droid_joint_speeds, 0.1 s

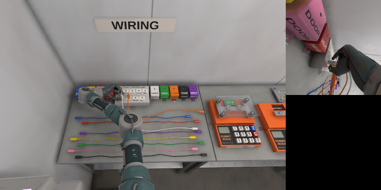R joints 68 -1 -87 51 12 -104 51, 655 -63 65, -15 -76 -63, 96 -26 8, 12, tips 14 28 124, 15 66 125, 6 44 72, -10 41 64, -21 39 59. Torso joints 688. Base. Camera 114 -176 910, 54 -2 -84, -2 -100 1

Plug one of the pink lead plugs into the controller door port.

[0.06, -0.13, 0.03, -0.10, 0.01, -0.04, -0.05, 0.88, 0.000, 0.000, 0.000, 0.000, 0.000, 0.000, 0.000, 0.000, 0.000, 0.000, 0.000, 0.000, 0.000, 0.000, 0.000, 0.000, 0.000, 0.000, 0.00]
